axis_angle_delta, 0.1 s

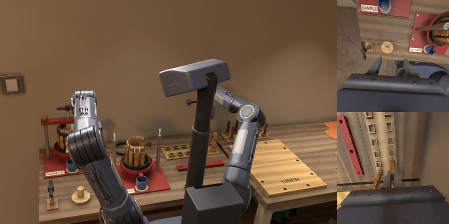R 581 -306 116, -1 0 -100, 100 0 -1, 7. L 331 284 212, 0 0 -100, -1 -100 0, 62. Base. Camera -809 387 988, 83 -30 -46, -31 -95 7

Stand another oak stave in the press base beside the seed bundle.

right position: -0.3 1.5 2.7; rotation: 0.01 0.03 1.00 2.0; gripper: 0.0
left position: 0.0 0.0 0.0; rotation: -1.00 0.05 -0.02 0.1
base: 0.0 0.0 0.0
